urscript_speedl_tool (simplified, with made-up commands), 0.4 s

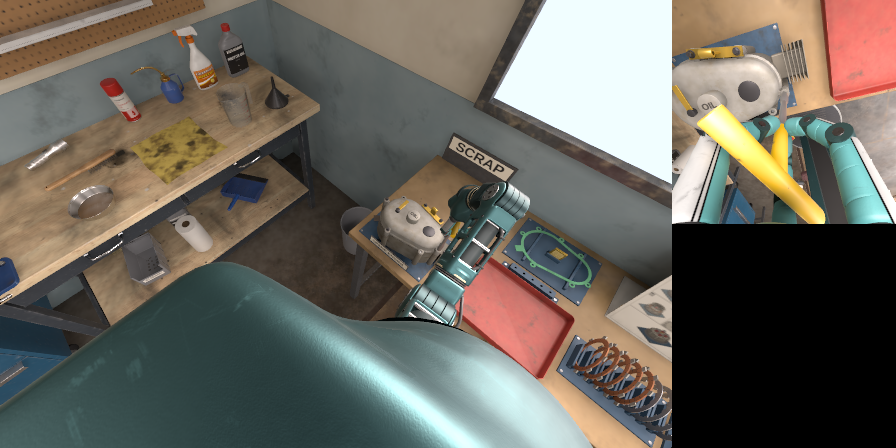R 327 663 380, 0 100 0, -1 0 -100, 7, tips 0 -14 150, 8 5 149, -10 6 149. Base. Camera 900, 0 86 52, 100 0 0

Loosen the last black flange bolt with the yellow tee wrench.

speedl(in_tool([0.001, 0.000, -0.001, -0.01, 0.00, -1.74]), a=5)
rq_move(212)
set_thumb([0.000, 0.000, 0.000])
set_index([0.000, 0.000, 0.000])
set_middle([0.000, 0.000, 0.000])
set_base([0.000, 0.000, 0.000])
